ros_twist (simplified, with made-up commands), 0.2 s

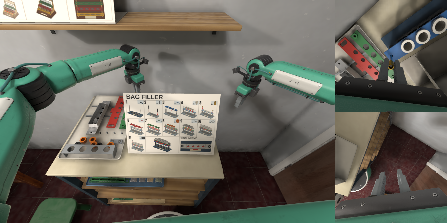R 616 -418 158, 1 0 -100, 53 -85 0, 27. L 747 111 165, 0 0 -100, -78 -62 0, 13. Base. Camera 137 -8 628, 69 -6 -72, -8 -100 0

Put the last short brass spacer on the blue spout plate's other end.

right_twist: {linear: {x: 0.000, y: 0.000, z: 0.000}, angular: {x: 0.00, y: 0.00, z: 0.00}}
right_gripper: {position: 0.027}
left_twist: {linear: {x: -0.002, y: 0.000, z: -0.027}, angular: {x: 0.00, y: 0.00, z: 0.00}}
left_gripper: {position: 0.000}
cmd_vel: {linear: {x: 0.000, y: 0.000}, angular: {z: 0.00}}
